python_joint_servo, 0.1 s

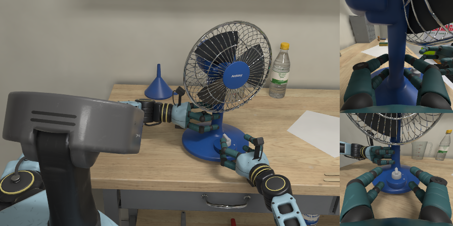R joints 68 6 -71 60 135 -15 19, 648 177 80, 44 90 -4, 90 -44 0, 56, tips 19 -36 131, 19 36 131, -19 36 131, -19 -36 131. L joints 96 51 -119 53 -151 -54 -21, 697 294 100, 62 -79 -2, -79 -62 0, 26, tips 18 21 129, 19 -21 130, -19 -21 130, -19 21 130. Torso joints 576. Camera -102 -337 681, 60 63 -49, 73 -69 2
right.servo_j([1.193, 0.108, -1.241, 1.054, 2.352, -0.257, 0.324])
right.gripper.move(0.056)
right.move_thumb(0.019, -0.036, 0.131)
right.move_index(0.019, 0.036, 0.131)
right.move_middle(-0.019, 0.036, 0.131)
right.move_ring(-0.019, -0.036, 0.131)
left.servo_j([1.670, 0.889, -2.073, 0.933, -2.627, -0.951, -0.360])
left.gripper.move(0.026)
left.move_thumb(0.018, 0.021, 0.129)
left.move_index(0.019, -0.021, 0.130)
left.move_middle(-0.019, -0.021, 0.130)
left.move_ring(-0.019, 0.021, 0.130)
torso.move(0.576)

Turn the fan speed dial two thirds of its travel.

right.servo_j([1.187, 0.075, -1.227, 1.015, 2.345, -0.260, 0.307])
left.servo_j([1.632, 0.865, -2.063, 0.896, -2.613, -0.983, -0.382])
left.gripper.move(0.011)
left.move_thumb(0.019, -0.004, 0.118)
left.move_index(0.019, 0.017, 0.108)
left.move_middle(-0.019, 0.017, 0.108)
left.move_ring(-0.019, -0.016, 0.108)
